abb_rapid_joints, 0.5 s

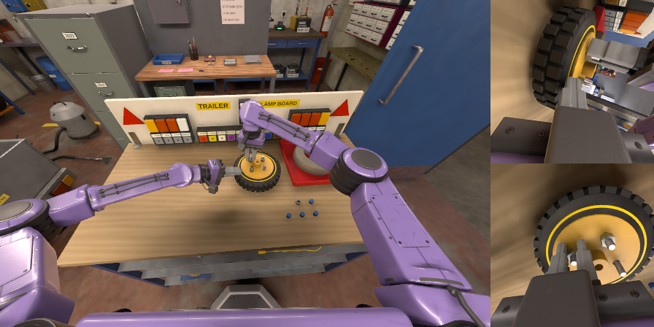R joints 92 8 89 55 -53 -110 97, 608 -32 74, 0 0 -100, -24 -97 0, 16. L joints 79 52 82 108 -50 -13 42, 540 23 67, 37 -85 -36, 15 -33 93, 0. Torso joints 735. Base. Head -1 48. Camera 127 -2 569, 67 -1 -74, -1 -100 0
T_ROB_R: MoveAbsJ [91.5,8.0,89.3,55.4,-53.1,-110.3,97.3], vmax, fine, tool0;
T_ROB_R: g_MoveTo 16.1;
T_ROB_L: MoveAbsJ [79.3,52.5,81.6,107.9,-50.2,-13.2,42.4], vmax, fine, tool0;
T_ROB_L: g_MoveTo 0.0;
Set_torso [734.7];
Set_base [0.0,0.0,0.0];
Set_head [-0.8,48.1];

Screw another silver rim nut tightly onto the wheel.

T_ROB_R: MoveAbsJ [92.9,8.4,86.7,55.8,-51.4,-108.1,116.3], vmax, fine, tool0;
T_ROB_R: g_MoveTo 0.3;
T_ROB_L: MoveAbsJ [79.5,51.9,80.9,107.2,-50.3,-13.5,42.8], vmax, fine, tool0;
T_ROB_L: g_MoveTo 0.1;
Set_torso [733.9];
